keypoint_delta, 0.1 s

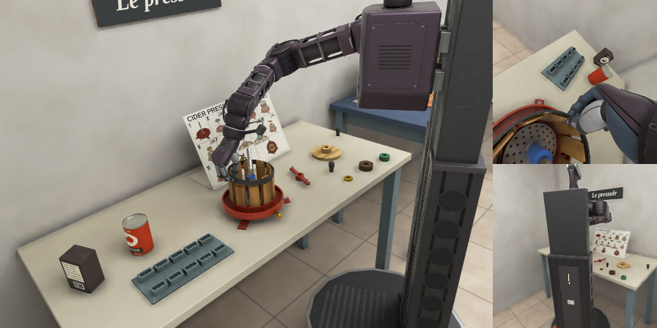R -82 534 940, 15 98 15, -76 21 -61, 0, tips 12 34 104, 17 44 104, 5 44 104, -9 36 47, -18 35 43. Base. Camera 670, -4 47 88, 100 8 0

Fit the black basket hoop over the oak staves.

R500499500500501500500501500t500498500i501502500m501503500r500499500l500500500 B500500500
